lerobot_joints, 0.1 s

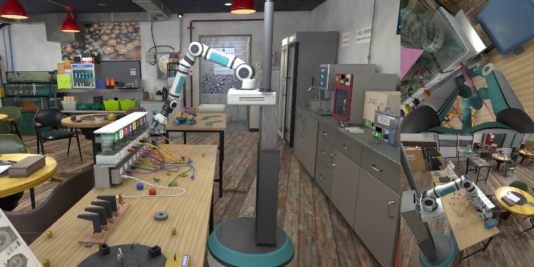R joints 10 58 99 124 15 50, 704 -57 970, 54 12 -83, -84 6 -54, 38, tips 0 28 100, 14 -1 144, 16 22 108, -16 22 108, -13 0 144. Torso joints 919. Base. Camera 106 2040 1418, 12 -97 -21, -99 -12 -1
{"j1.pos": 9.9, "j2.pos": 58.3, "j3.pos": 98.8, "j4.pos": 124.1, "j5.pos": 15.1, "j6.pos": 49.9, "grip.pos": 24, "thumb_x.pos": 0.0, "thumb_y.pos": 27.6, "thumb_z.pos": 99.6, "index_x.pos": 13.7, "index_y.pos": -0.8, "index_z.pos": 143.6, "middle_x.pos": 15.7, "middle_y.pos": 22.0, "middle_z.pos": 108.2, "ring_x.pos": -16.2, "ring_y.pos": 21.7, "ring_z.pos": 108.0, "little_x.pos": -12.9, "little_y.pos": -0.4, "little_z.pos": 143.6, "t1.pos": 918.8, "forward.pos": 0.0, "left.pos": 0.0, "turn_left.pos": 0.0}

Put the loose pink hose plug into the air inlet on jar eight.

{"j1.pos": 10.1, "j2.pos": 58.8, "j3.pos": 99.6, "j4.pos": 134.2, "j5.pos": 18.1, "j6.pos": 40.1, "grip.pos": 24, "thumb_x.pos": 0.0, "thumb_y.pos": 27.5, "thumb_z.pos": 99.7, "index_x.pos": -0.8, "index_y.pos": 0.0, "index_z.pos": 134.8, "middle_x.pos": 15.3, "middle_y.pos": 22.0, "middle_z.pos": 108.9, "ring_x.pos": -16.1, "ring_y.pos": 22.1, "ring_z.pos": 108.3, "little_x.pos": 1.5, "little_y.pos": 0.9, "little_z.pos": 134.9, "t1.pos": 918.8, "forward.pos": 0.0, "left.pos": 0.0, "turn_left.pos": 0.0}
